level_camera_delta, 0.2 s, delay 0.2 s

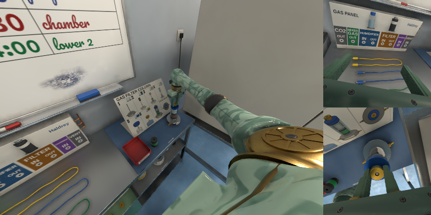R 95 475 609, 0 100 0, 82 0 58, 26. L -514 445 -83, -47 31 82, 87 0 50, 110. Base. Head -37 40. Camera 657, 0 64 77, 100 0 0

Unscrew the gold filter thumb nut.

R501500499500478500495 L500500500 B500500500
